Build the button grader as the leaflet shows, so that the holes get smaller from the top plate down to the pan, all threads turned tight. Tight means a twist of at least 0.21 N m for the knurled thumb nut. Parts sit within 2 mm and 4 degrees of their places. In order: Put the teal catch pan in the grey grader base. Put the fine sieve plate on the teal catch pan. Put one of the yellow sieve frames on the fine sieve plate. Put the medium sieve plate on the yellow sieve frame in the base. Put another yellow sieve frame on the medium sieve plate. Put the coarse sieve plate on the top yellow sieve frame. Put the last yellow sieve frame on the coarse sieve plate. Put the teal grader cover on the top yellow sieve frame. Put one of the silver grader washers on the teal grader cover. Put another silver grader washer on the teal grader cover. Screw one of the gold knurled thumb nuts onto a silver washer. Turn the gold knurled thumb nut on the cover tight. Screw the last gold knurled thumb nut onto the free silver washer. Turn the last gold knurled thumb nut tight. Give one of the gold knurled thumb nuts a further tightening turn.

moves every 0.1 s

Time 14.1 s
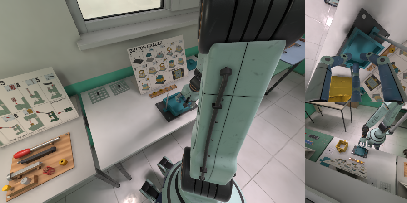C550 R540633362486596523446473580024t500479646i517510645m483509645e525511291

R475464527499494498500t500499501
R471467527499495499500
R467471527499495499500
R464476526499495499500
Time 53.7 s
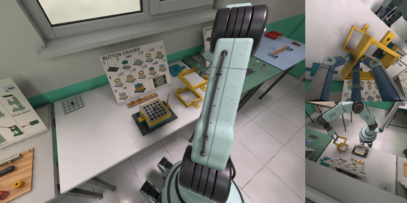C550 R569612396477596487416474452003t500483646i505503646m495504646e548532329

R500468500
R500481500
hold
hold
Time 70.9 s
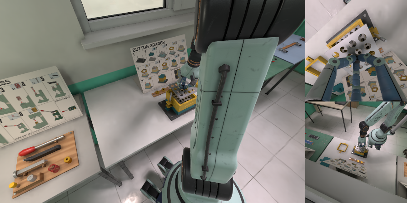C550 R540619373492599508418489556006t500492645i511507646m490506646e525512295

R501527500
R500518500
R499509500
hold
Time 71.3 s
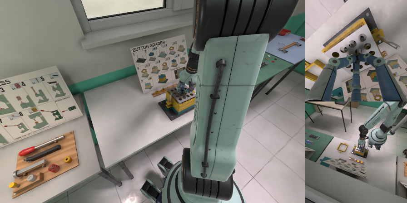C550 R540626373493599508418490556006t500492645i511507646m490506646e526514299

R500500500
hold
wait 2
R502502499500498501500
R503504498499497501500m536481467
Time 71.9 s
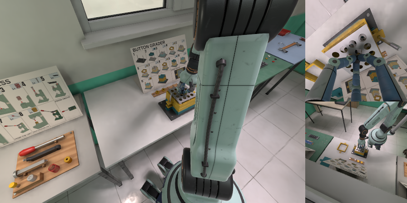C550 R541626373492599508417489555006t500492645i511507646m490506646e526514300

R502504498499498501500
hold
R500501501
R500501502
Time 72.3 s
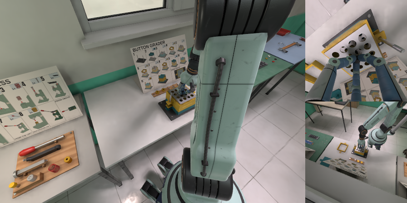C550 R541627373491599507416489554006t500492645i511507646m490507646e527514301

R500502501502500499500
R500502500503500499500
R500502499
R500502499502500500500
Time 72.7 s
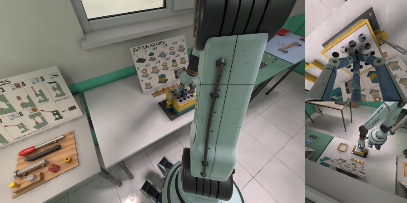C550 R541628373492599510416488553006t500492645i511507646m490507646e527514300

hold
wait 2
Rt500513492i479489486m521490486
Rt500500501i499500500m501500500
Rt500498500i502501500m498501500
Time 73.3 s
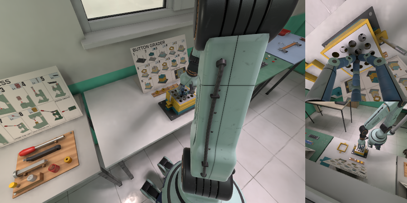C550 R541628373492599511416487553009t500490646i512508646m488507647e526514300

Rt500496500i503502500m497502500
Rt500492499i506503499m495503499
Rt500491500i506503500m494503500
Ri503501500m496502500
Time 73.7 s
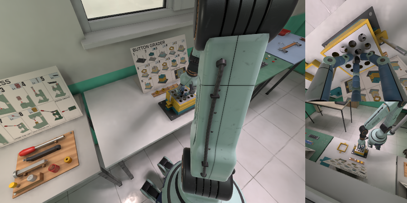C550 R541628373492599511416487553023t500482646i518511646m483510646e526514300

Rt500497501i500500501
hold
Rm500499500
Rt500499501
hold
Rt500498501
R500495500t500491501i505503500m495503501
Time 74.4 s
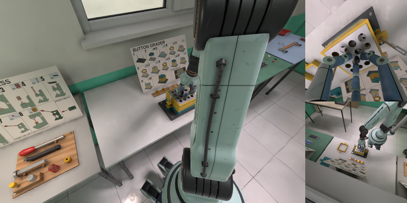C550 R541628373492599511416487553024t500480647i517510647m482510646e526514300

R500486500t500490500m495503500
R500478505500507500500t500494500
R501474514500520501500t500500499
R503478525501530502500i501500500
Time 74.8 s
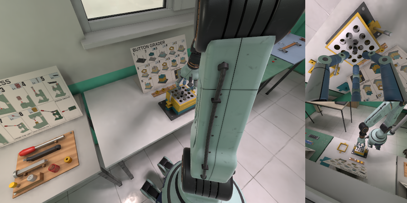C550 R542618377494599513429486569036t500473647i522513647m478513646e526513297

R507484536502535502500
R513491542502536502500
R520498543502537502500
R527504540503537502500
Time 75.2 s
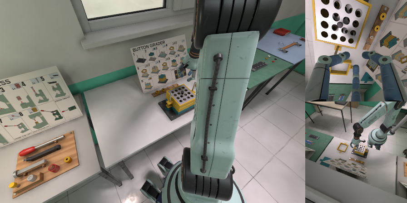C550 R548615395499598518476483596036t500474646i522513647m477513646e528517306

R533509535504538501500
R538514528504538500500
R541519520504537500500
R543523513504537499500
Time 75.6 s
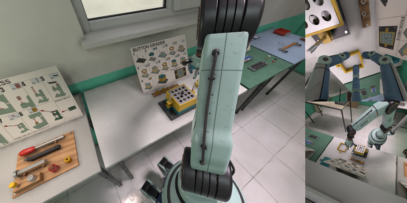C550 R565622407509598520532478592036t500474646i522513647m477513646e534523318

R543526506504536499500
R541528501504536499500
R535530497503536498500
R526529496502530498500
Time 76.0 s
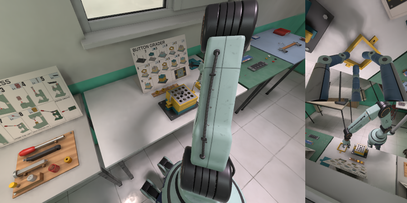C550 R582634407521596516575474561036t500474646i522513647m477513646e540530327

R513525497502520498500
R504517498501511498500
R501508499
hold
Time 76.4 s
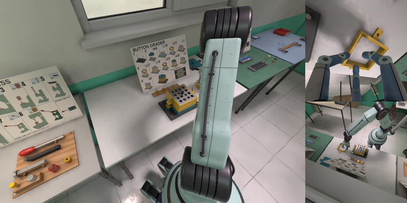C550 R585640407524596514582472550036t500474646i522513647m477513646e542533331

hold
hold
R499509499
R499519499
R500523499
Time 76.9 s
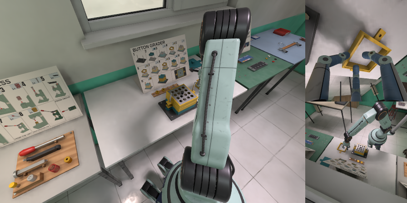C550 R584644407524596514582472550036t500474646i522513647m477513646e542535332

R501522500t500504500i495497500m504498500
R500517500
R500513500t500504500
Rt500504500i495497499m504498500
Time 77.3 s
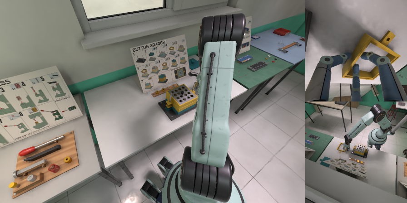C550 R585652407524596514582472550028t500478646i518510647m481511646e543538335

R500502500t500504500i495497499m504498500
Rt500504500i495498500m504498500
Rt500504500i496498500m504498500
Rt500499500i496498500m504498500
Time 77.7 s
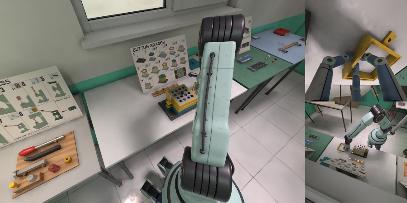C550 R585653407524596514582472550018t500482646i513508647m485509646e543539336

Rt500499500i496497500m504498500
Ri496497500m504498500
Ri495497500m504497500
Ri495497499m504497500
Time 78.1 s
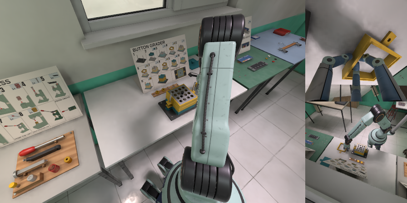C550 R585653407524596514582472550013t500481647i510506647m489507647e543539336

Ri495496499m504497500
Ri495496499m505497500
Rm505497499
R500499500t500507497i491494494m509495494
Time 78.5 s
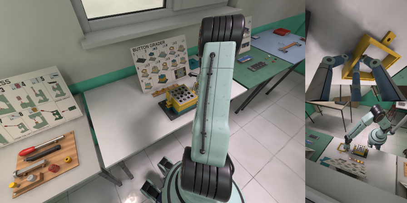C550 R585653407524596514582472550008t500480647i506504648m492505648e543538336

R500493500t500519490i477486481m522487482
R499486500500498500500t500529482i467481467m532481468
R499477499501493500500t500530481i466480464m534481466
R498468497501488500500
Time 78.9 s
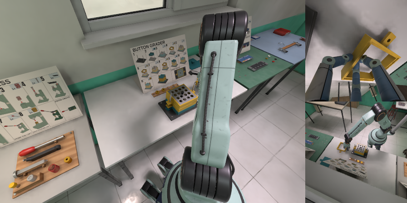C550 R584647406524596516579472554003t500483645i504503646m494503645e542535332

R496464494500485500500i467480465m533481467
R494463492499483500500t500528483
R492463490500482500500
R490464487500482500500
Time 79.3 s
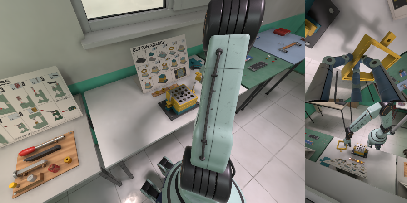C550 R582631403519596521563472572003t500483645i504504646m495504645e540526322

R488467484500483500500
R486469482500483500500
R484471481500483500500
R483474479499482500500
